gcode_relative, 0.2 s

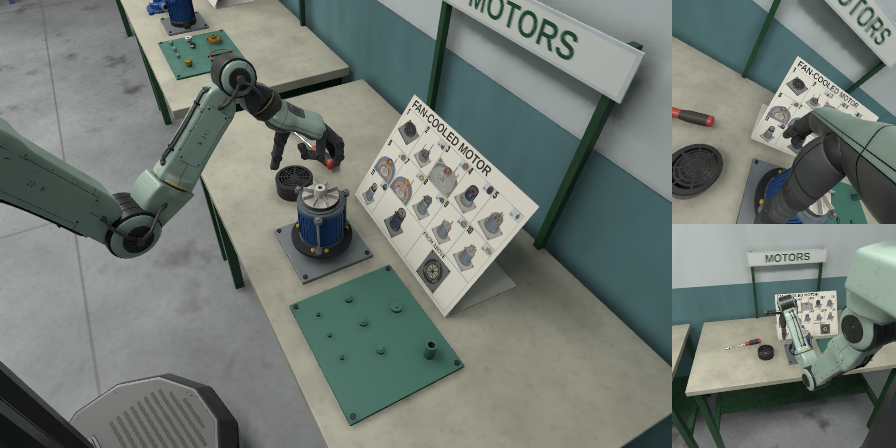R 649 -46 181, 0 -1 -100, 85 -52 0, 115, tips 20 -13 148, 31 125 149, 9 125 150, -13 48 80. Base. Camera 149 -704 835, 46 51 -72, 74 -67 0

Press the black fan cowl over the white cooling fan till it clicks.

G91 G1 X15.4 Y42.0 Z-25.4
